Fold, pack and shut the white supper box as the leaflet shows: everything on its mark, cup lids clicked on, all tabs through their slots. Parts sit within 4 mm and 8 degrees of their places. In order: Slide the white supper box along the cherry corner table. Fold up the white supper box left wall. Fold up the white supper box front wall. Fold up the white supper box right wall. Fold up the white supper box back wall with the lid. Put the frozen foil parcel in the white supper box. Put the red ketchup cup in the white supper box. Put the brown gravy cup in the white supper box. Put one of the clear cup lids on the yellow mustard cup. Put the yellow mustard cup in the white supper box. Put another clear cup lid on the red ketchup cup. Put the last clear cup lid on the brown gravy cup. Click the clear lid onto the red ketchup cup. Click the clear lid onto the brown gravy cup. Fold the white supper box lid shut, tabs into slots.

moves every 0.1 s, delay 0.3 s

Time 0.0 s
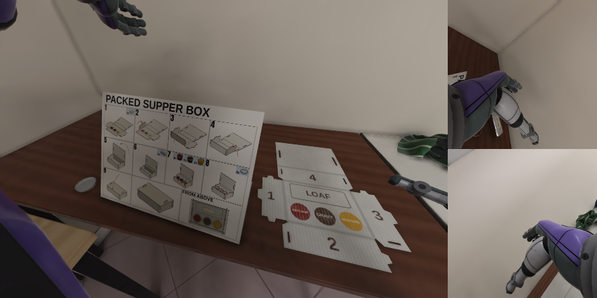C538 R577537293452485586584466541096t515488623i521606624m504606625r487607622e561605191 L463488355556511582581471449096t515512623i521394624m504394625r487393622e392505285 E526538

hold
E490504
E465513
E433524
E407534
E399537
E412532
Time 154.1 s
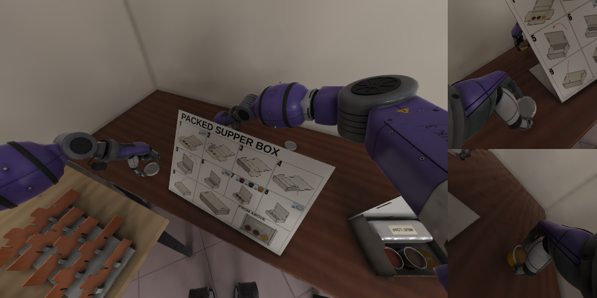C549 R500613374508598520417495556025t515519624i515575625m506544564r490542557e568536307 L432611327514599490442500419033t515486624i515422625m506455564r490458558e382550246 E495550

R527456485499519500500 L521455487499500498500
R528457484499519500500 L523457484498500498500
R528461479499519499500 L524458483498500498500
R529465474499519499500e522479484 L524460484498500498500
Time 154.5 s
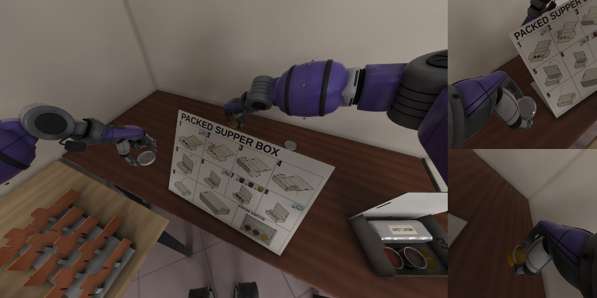C549 R513593368512598518436494577026t515519624i515575625m506545563r490543556e583525302 L439589322515598490442501418033t515486624i515422625m506455564r490458558e379542244 E495550

R530466471499519499500e522478482 L520468487
R530467470499519500500 L514478490
R529467471499519500500 L508488495
R528467473499519499500
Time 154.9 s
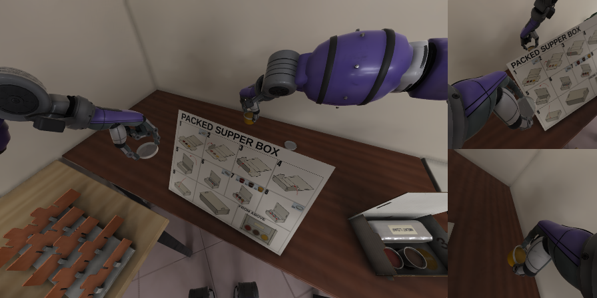C549 R526577358517598514461494592026t515519624i515575625m506545563r490543556e594516295 L449573315517598488442500418033t515486624i515422625m506455564r490458558e379538246 E495550

R523473478498515499500 L500500500
R517479484498511499500 Lt502492500
R509489491499506499500
R503498497499502499500
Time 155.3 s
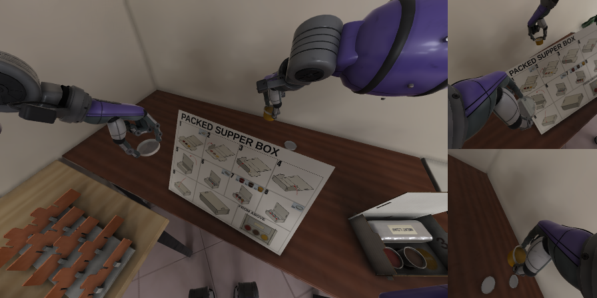C549 R538563346519598509486493599026t515519624i515575625m506545563r490543556e602511287 L451569314518598487442500418033t515486624i515422625m506455564r490458558e379538247 E495550

hold
hold
hold
hold
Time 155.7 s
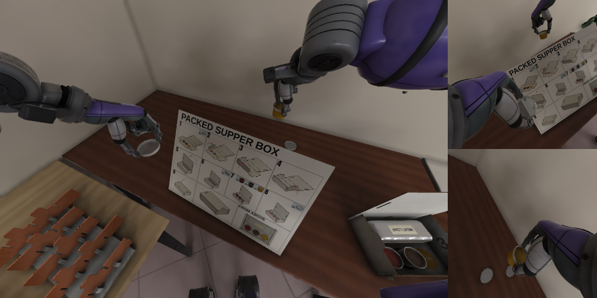C549 R540560344520598507492494600026t515519624i515575625m506545563r490543556e602510286 L451569314518598487442500418032t516486625i515422625m506455564r490458558e379538246 E495550

B497497497
B493492492
B487487486
L502499499500500500500t499492499 B482482480
B478478474
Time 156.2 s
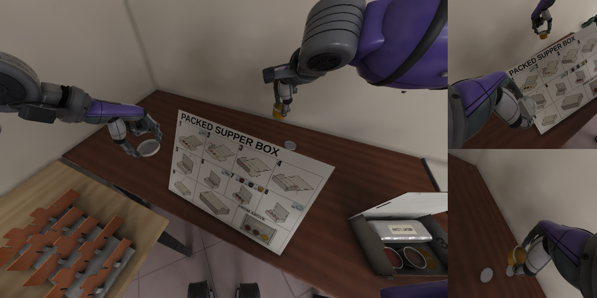C550 R540560344521598507492495600026t515519624i515575625m506545563r490543556e604510285 L451570314518598487442500418032t516486625i515422625m506455564r490458558e380538246 E495550

L501500499 B474474470
B471471467
B467468464
B465466461
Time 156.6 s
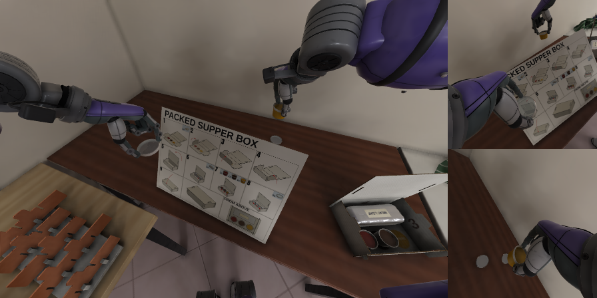C549 R540560344521598507492495600026t515519624i515575625m506545563r490543556e605510284 L451570314518597487442500418032t515486625i515421625m506455564r490458558e381538247 E495550

Rt500514497r500501500 B464465460
B465466461
B465466460
R500499499 B467468463
